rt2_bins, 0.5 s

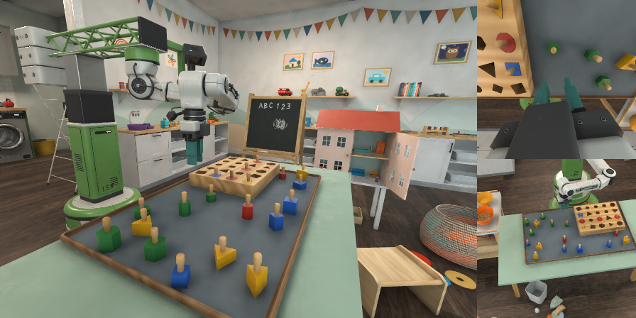R 749 -197 882, 0 0 -100, 19 -98 0, 32. Base. Camera 1152 -730 1050, -41 88 -24, 90 43 3

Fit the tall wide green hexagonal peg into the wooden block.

0 125 41 128 129 128 113 167 128 128 128
